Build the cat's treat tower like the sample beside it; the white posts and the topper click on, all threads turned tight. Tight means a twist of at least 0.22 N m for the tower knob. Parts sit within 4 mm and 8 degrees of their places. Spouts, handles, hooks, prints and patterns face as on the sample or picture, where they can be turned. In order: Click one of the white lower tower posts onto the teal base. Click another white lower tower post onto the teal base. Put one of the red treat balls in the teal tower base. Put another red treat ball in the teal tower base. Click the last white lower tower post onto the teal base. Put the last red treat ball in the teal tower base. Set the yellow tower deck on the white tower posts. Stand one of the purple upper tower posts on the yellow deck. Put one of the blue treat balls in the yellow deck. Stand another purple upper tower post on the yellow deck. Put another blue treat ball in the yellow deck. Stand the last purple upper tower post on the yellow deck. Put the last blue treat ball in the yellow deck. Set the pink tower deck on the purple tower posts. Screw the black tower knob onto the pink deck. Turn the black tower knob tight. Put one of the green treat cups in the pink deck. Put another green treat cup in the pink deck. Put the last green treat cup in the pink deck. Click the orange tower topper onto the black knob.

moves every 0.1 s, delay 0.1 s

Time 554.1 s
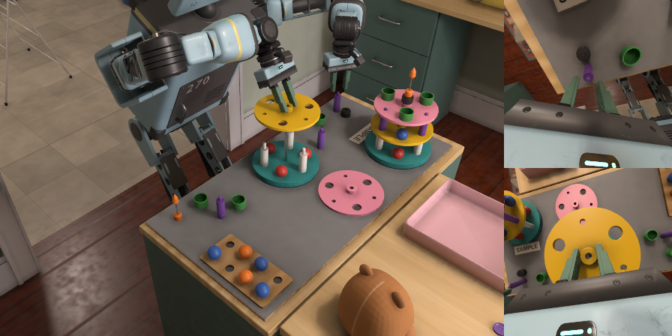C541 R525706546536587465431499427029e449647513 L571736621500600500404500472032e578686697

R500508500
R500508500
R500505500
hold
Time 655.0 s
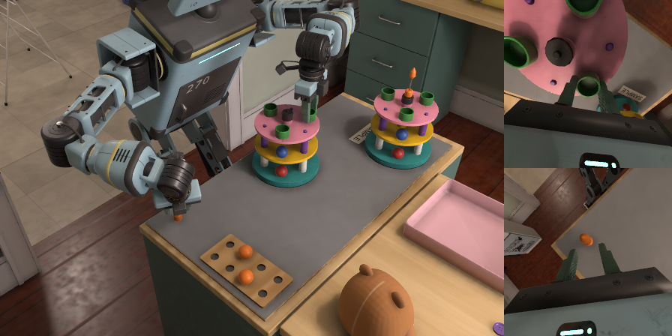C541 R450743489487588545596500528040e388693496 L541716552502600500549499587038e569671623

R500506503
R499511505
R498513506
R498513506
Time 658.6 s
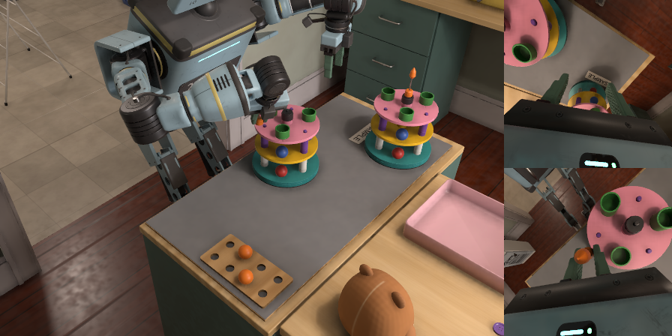C541 R506705536486588545596501528021e440677497 L559697584501600500548500588070e578662656

R537489528e538489520
R529498522e529494517
R520506514e518499511
R510506506
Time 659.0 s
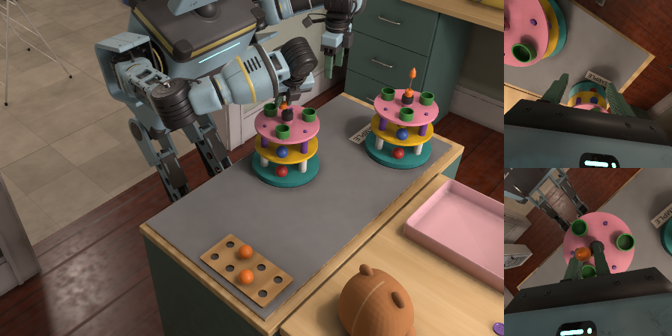C541 R521701548486588545596501528021e456673506 L559697584501600499548500588070e578663656

hold
hold
hold
R500502500
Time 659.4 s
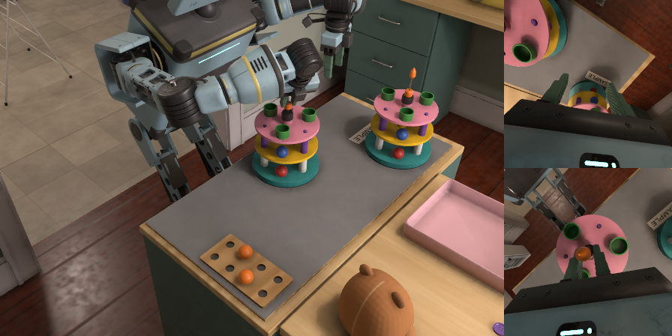C541 R523703549486588545596501528021e458673507 L559697584501600499548500588070e578662656

R500505500501500501500
R499508501
R499510502
R499510502
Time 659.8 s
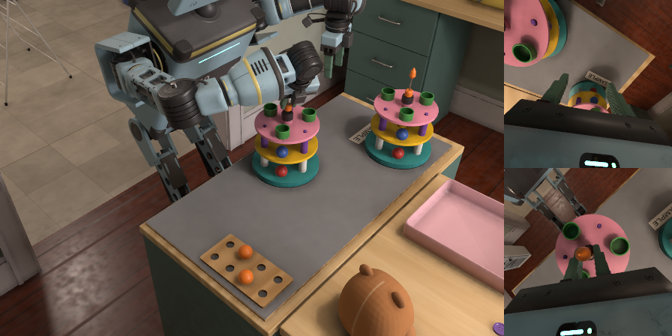C541 R523704549485588546596501528021e458674507 L559697584501600499548500588070e578662656

R499510502
R499514502
R499516503
R500517503
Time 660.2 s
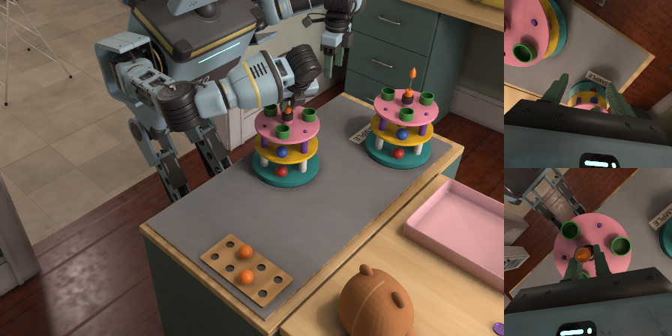C541 R523706549487587547596500528021e458675506 L559697584501600499548500588070e578662656

R500515502
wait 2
R500509501
R500505501
R500502501
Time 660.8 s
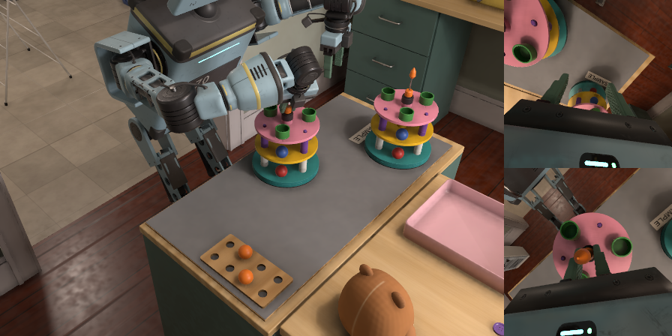C541 R523707550486587547596500528021e458676506 L559697584501600499548500588070e578662656

R500499500
R500498500
hold
hold
R500498500500500500519
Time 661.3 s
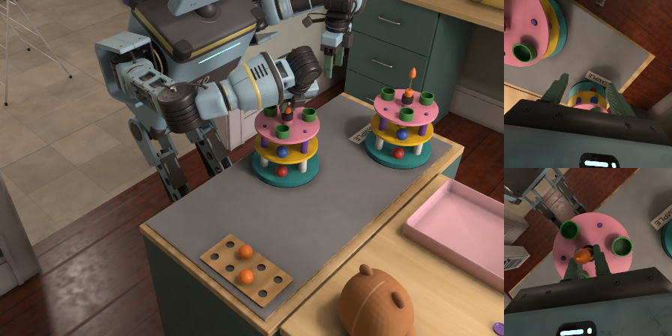C541 R523707550486588546596501528021e458676506 L559697584501600499548500588070e578662656

hold
hold
hold
R501494496
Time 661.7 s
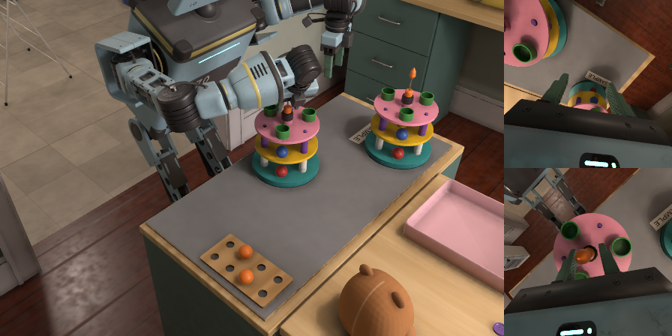C541 R523707550486588546596500528040e458676506 L559697584501600499548500588070e578662656

R503482490
R502472484500500500530
R499468479
R490471473e491478500
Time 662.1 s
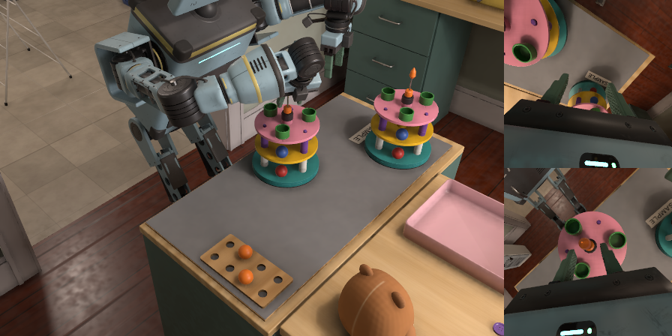C541 R524698545486587546596501528052e459673507 L559697584501600499548500588070e578662656

R478477468e478478493
R468485466e467483487
R463491467e463489485
R462497468e462495485
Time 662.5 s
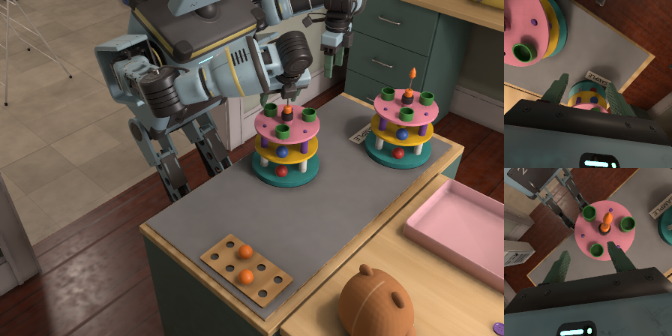C541 R514689531486587546596501528070e450665505 L559697584501600499548500588070e578663656

R461502469e461495487 L500501500
R460505472500499500500e460499488
R460510476e461507488
R466515484e467510490
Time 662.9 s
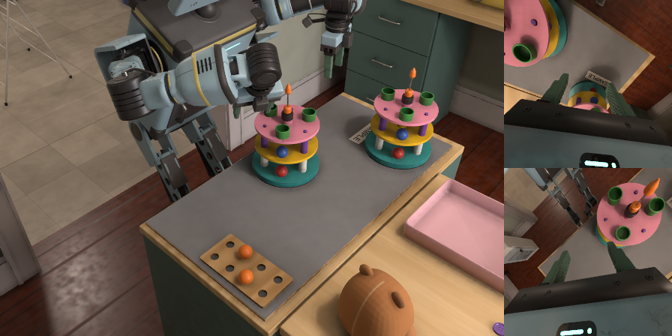C541 R497690518486587547596500528070e432663499 L559697584501600499548500588070e578662656

R477518494
R488515500
hold
hold
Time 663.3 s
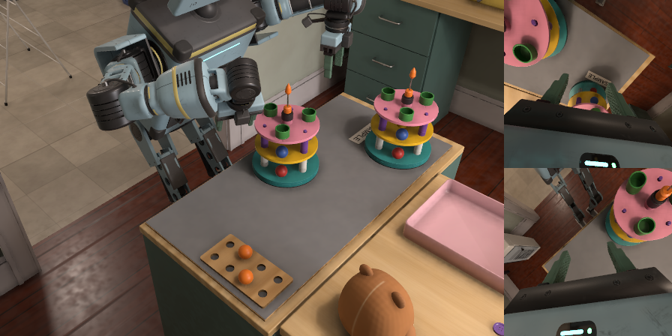C541 R488697516486587546596500529070e421667495 L559697584501600499548500588070e578662656

hold
R500500500
hold
hold
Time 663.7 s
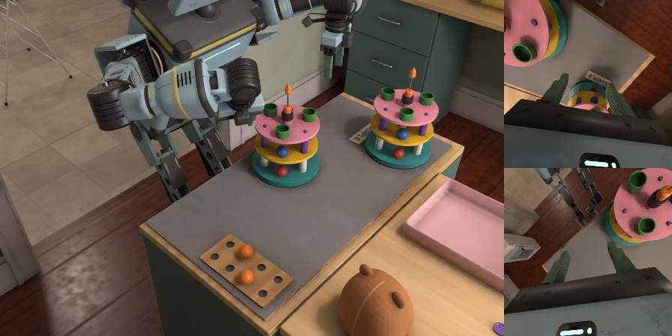C541 R488697516486587546596500529070e421667495 L559697584501600499548500588070e578662656

hold
hold
hold
hold
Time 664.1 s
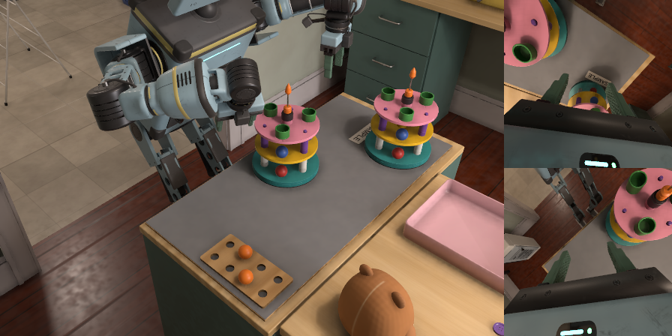C541 R488697516486587546596500529070e421667495 L559697584501600499548500588070e578662656

done
